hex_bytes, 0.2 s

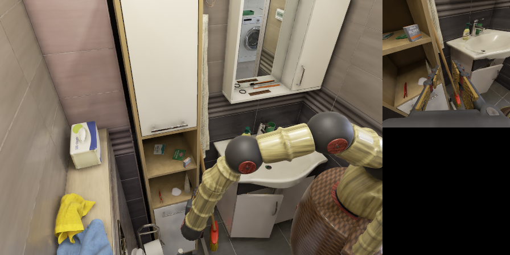R 46 981 782, 17 35 92, 98 7 -21, 34. Camera 1173, 0 60 80, 100 0 0

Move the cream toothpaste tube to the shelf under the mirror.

6B570C8FE91A88B690BDD
